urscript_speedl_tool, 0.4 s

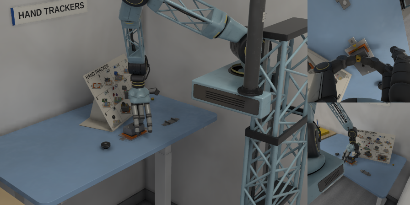R -72 885 1948, 0 100 0, 25 0 -97, 11, tips 0 -19 159, 30 97 175, 0 15 160, -30 96 176. Base. Camera 1791, 0 38 93, 100 0 0

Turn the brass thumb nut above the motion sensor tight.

speedl(in_tool([0.000, 0.000, 0.000, 0.00, 0.00, 0.00]), a=5)
rq_move(237)
set_thumb([0.000, -0.054, 0.036])
set_index([0.000, 0.002, -0.002])
set_middle([0.000, 0.078, 0.060])
set_ring([0.000, 0.003, 0.000])
set_base([0.000, 0.000, 0.000])
